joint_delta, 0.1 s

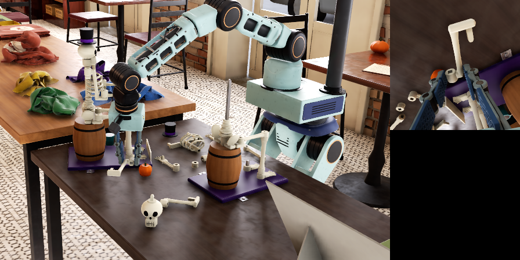R joints -11 63 -14 62 0 67 -48, 626 -20 71, -17 -22 -96, 78 -63 1, 34. Torso joints 309. Base. Camera 1370 1296 741, -56 -75 -36, -81 59 4

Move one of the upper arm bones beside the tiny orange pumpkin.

R456471493557523498600498 B500500500
